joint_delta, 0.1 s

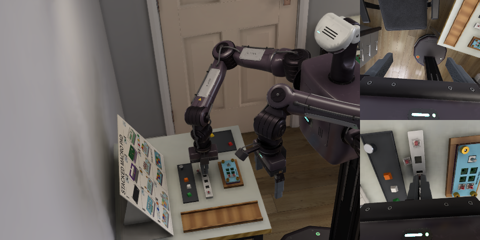R joints 78 57 -102 100 -68 -11 55, 441 -279 45, 1 0 -100, -97 22 0, 3. L joints 161 35 -130 112 -80 52 151, 404 192 442, 0 0 -100, 0 -100 0, 110. Torso joints 776. Base. Camera 877 1077 1532, -20 -74 -65, -94 33 -9

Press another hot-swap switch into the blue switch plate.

R522530519574454500546498 L501501500501500500501500
